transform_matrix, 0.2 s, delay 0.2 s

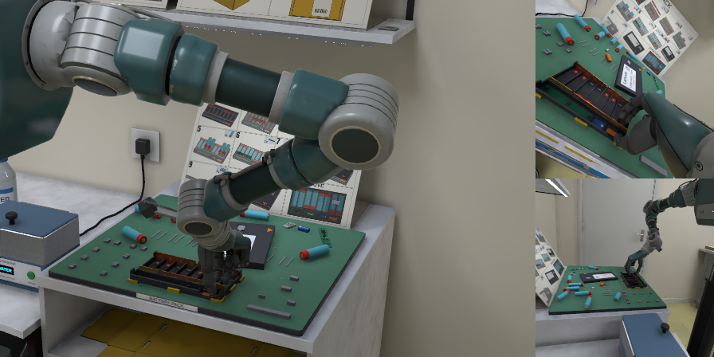R 317 -215 36, 6 1 -100, 100 5 6, 29, tips 15 25 124, 24 69 125, 7 69 125, -10 41 64, -22 40 58. Base. Camera -780 -726 677, 88 34 -34, 37 -93 4
matrix: -0.049 0.997 0.060 0.317 0.999 0.049 0.007 -0.215 0.004 0.060 -0.998 0.036; gripper: 0.029; thumb: 0.015 0.025 0.124; index: 0.024 0.069 0.125; middle: 0.007 0.069 0.125; ring: -0.010 0.041 0.064; little: -0.022 0.040 0.058
base: 0.000 0.000 0.000

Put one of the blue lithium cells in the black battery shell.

matrix: -0.049 0.997 0.061 0.318 0.999 0.049 0.007 -0.214 0.004 0.061 -0.998 0.047; gripper: 0.030; thumb: 0.015 0.025 0.125; middle: 0.006 0.068 0.125; ring: -0.010 0.040 0.065; little: -0.022 0.039 0.059
